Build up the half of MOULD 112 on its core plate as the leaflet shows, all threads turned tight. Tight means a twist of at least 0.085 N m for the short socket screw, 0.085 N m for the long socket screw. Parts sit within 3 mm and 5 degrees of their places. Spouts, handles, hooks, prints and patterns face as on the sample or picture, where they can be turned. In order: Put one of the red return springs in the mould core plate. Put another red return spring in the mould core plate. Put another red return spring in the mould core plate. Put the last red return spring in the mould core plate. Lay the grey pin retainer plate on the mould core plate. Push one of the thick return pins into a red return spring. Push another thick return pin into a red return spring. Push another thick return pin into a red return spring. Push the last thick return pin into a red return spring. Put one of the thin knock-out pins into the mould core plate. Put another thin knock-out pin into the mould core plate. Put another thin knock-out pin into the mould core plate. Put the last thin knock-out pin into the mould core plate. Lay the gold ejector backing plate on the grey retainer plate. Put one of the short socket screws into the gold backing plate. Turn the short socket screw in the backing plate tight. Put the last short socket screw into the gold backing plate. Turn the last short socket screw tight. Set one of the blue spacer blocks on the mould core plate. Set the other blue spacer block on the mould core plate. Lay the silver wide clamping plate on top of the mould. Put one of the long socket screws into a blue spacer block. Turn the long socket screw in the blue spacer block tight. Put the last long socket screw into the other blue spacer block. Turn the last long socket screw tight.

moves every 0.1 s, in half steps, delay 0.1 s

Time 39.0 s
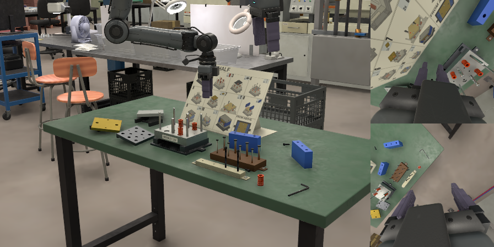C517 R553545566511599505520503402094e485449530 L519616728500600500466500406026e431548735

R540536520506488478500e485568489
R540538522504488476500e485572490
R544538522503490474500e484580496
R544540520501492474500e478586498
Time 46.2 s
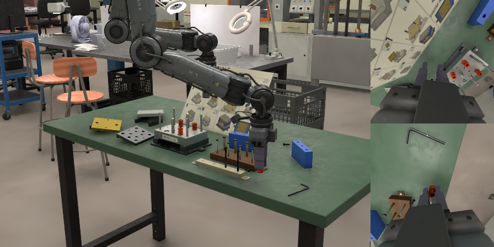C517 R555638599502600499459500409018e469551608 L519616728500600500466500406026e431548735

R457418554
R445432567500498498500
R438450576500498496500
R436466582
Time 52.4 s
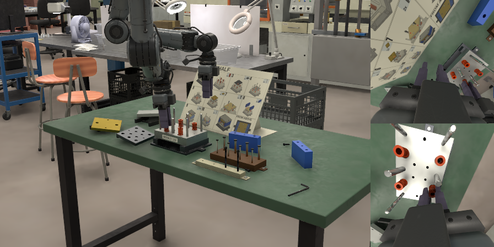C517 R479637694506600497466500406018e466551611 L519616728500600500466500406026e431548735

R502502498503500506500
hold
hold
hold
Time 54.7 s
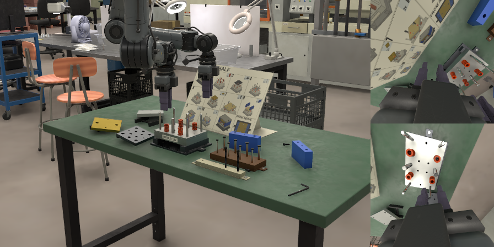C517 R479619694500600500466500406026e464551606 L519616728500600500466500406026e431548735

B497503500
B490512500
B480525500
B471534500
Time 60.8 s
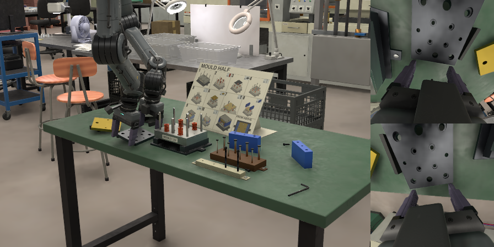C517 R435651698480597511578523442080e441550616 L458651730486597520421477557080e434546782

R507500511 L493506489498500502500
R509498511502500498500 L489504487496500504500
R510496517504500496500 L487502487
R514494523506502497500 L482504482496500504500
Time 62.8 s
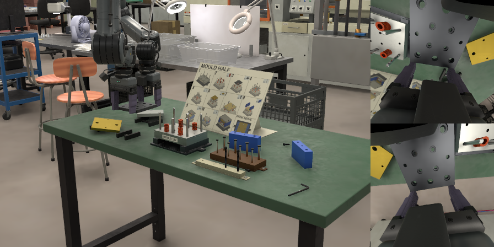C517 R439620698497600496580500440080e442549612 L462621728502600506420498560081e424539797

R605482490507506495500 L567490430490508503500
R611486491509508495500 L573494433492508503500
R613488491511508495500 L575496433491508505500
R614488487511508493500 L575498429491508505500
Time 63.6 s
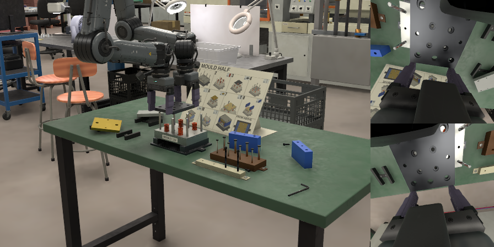C517 R476619683496600495575500434080e431548611 L500619711502600505425499566081e439550765

R540486518511504493500 L498500464491504505500
R528486523
hold
hold
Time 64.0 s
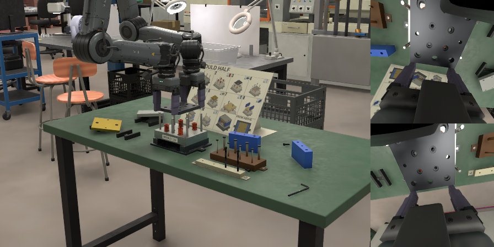C517 R479619682496600495574500433080e430548614 L504620709502600505426498567081e444550761

R526498525 L481508472
R528508525 L481518472
R528510525 L481522470
R526510523 L481524472491504505500
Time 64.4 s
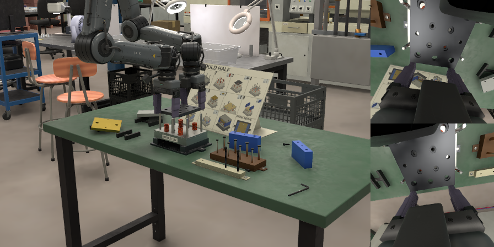C517 R479622682496600495575500433080e431548613 L504622709502600505425499567081e446549763

R524506524 L479518472
R524500524 L479512472
R524494524 L478508474
R526494525 L481506472
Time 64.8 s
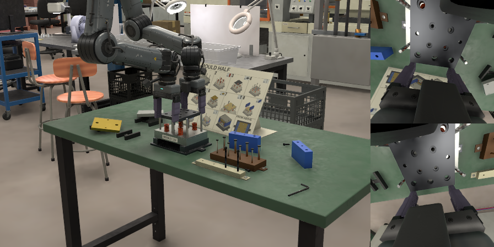C517 R479626682496600495574500433080e433548612 L504626709502600504426498567081e449549766

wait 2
L478498474
hold
L478500474
R526496525 L479508472
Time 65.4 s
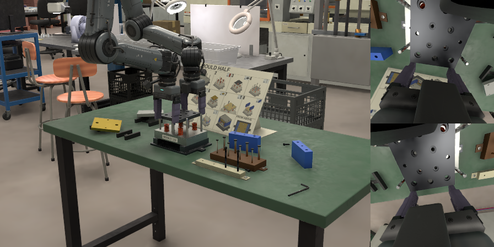C517 R479627682496600495574500433080e434548612 L504627709502600504426498567081e450548766

R526506525 L479518472
R526512525 L480526474
R526514525 L480528474
R524510524e526502501 L478520474
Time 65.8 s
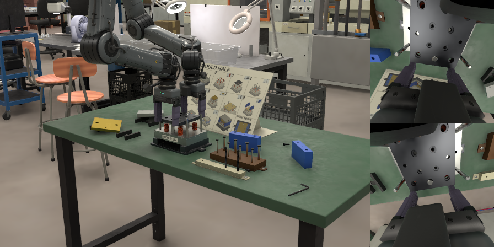C517 R479630682496600495574500433080e436548612 L504631709502600504426498567081e452548768

R524502524e522502500 L478512474
R526494525e514502501
Re512502503
hold
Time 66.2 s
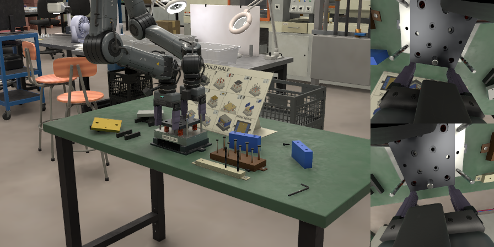C517 R479633682496600496574500433080e437548612 L504634709501600505426498567081e453547768

L478504474
R524494524 L480504474
R518496518507502495500 L486504481494502501500
R511496509504502496500 L493502487496502500500
R506498503502502498500 L499500494498502498500
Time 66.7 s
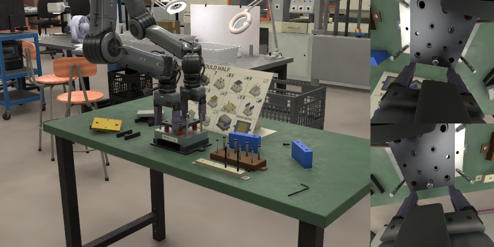C517 R479633682496600496574500433080e437548612 L505634709502600505426498567081e453547767

R500500496502500500500 L504500500
R501500494500500500500 L506500503498500498500
hold
hold
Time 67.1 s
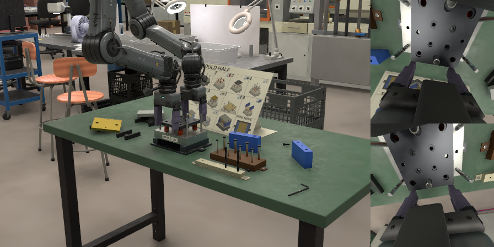C517 R479633681496600496574501432080e436548612 L505634709503600505426499568080e454547768

hold
hold
hold
R500488500 L500488500
R500474500500502500460 L500476500
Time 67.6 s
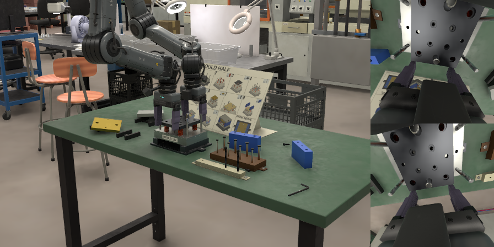C517 R479633681496600496574500432080e437548612 L505633709503600504426499568080e454547769

R500462500500508500460 L500478498500496500500
R504454498500518498460 L500482502500490500500
R515450493500526498500 L497480512500480500500
R529452489500532498460 L496480524498472500500
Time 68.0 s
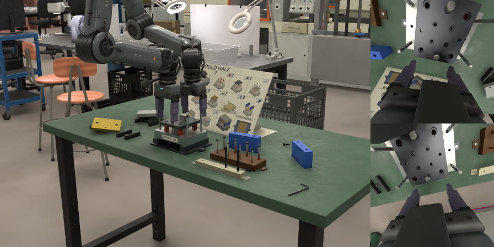C517 R480624680497600497567500426063e432548612 L505628710503600504423500563080e451548768

R546468484500536498470 L493484535498466500500
R560484480500536498500 L492486543498464500500
R575498475500534498500 L491488547498464500500
R581508472498534498500 L491488547498464500500
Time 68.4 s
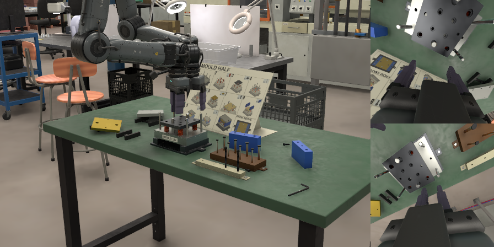C517 R491618677497600499544500410026e427548617 L504625718502600503409501541080e442549769

R585512470498536498500 L492488545498462500500
R583514470500534498500 L492488543498462500500
R583514470500534496500 L492488545500464500500
R583512470500536496500 L492486545500464502500
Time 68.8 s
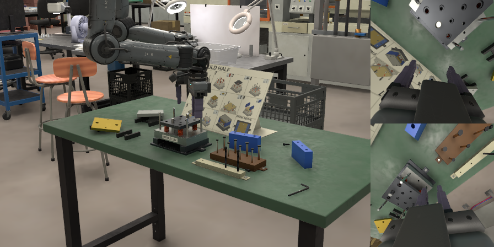C517 R510621670498600499519499402026e434550625 L502622728502600502401501513080e431550769

R583512470500536498500 L492486545498464502500
R577516471500534498500 L490488545498464500500
R560528480500532498500 L491488547500462500500
R538538486500528498500 L492488545500464500500
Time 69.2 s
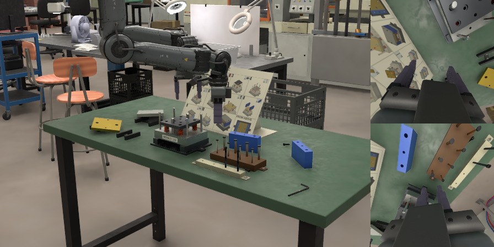C517 R528624664499600500492500400026e445551630 L500619739500600501401501485080e422550765

R519534492500520498500 L492488541500466500500
R506524499500512498500 L492490537498468500500
R500514500500506498500 L493492529498476502500
L494496520500486502500
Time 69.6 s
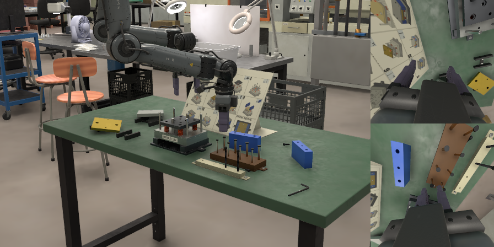C517 R531631662500600500478500402026e450551632 L498616748500600500408500460080e416549759

hold
hold
R500500500 L502498500
hold
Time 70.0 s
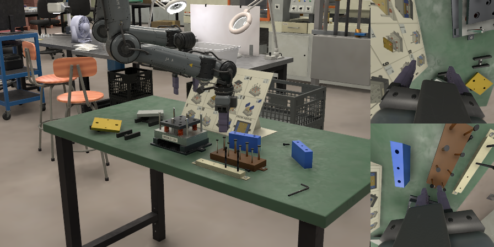C517 R531631662500600500478500402026e450551632 L497616749499600500410499457080e415549756

R500500500500500500492
R500506500
R502516500
R502524500
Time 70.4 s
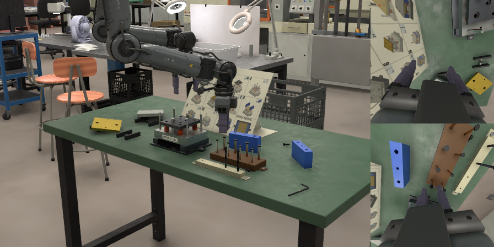C517 R531632662500600500478500402022e450551632 L498616749500600500410499457080e415549756

R502526502e517498496
R502524502e515498495
R502518500
hold
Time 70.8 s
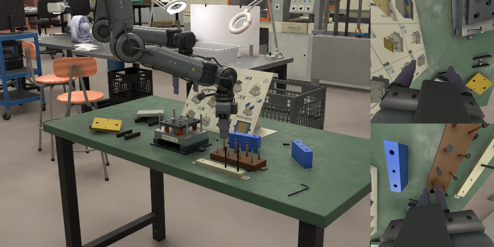C517 R532638662500600500478500402018e453550631 L498616749500600500410500457080e415549756

R500502500
R500500500500500500489
hold
R500500500
hold
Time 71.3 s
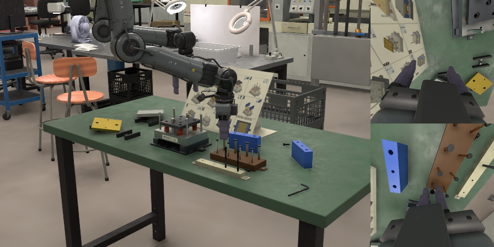C517 R532638663500600500478500402018e453550631 L498616749500600500410499457080e415549756

hold
hold
R500500500500500500496
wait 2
R500486500
R500470500
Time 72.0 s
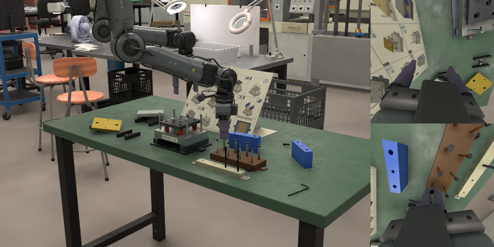C517 R532638662500600500478500402010e453550631 L498616749500600500410499457080e415549756

R500454500
R496440502
R481424510
R462416518
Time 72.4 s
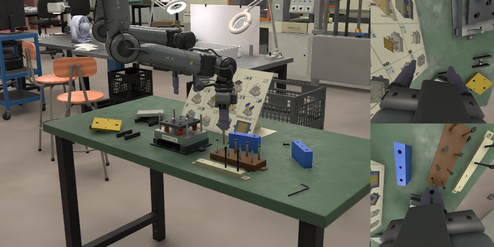C517 R531626663501600500478501402010e449551631 L498616749500600500410499457080e415549756

R439428530
R422444537
R416454542
R414458542
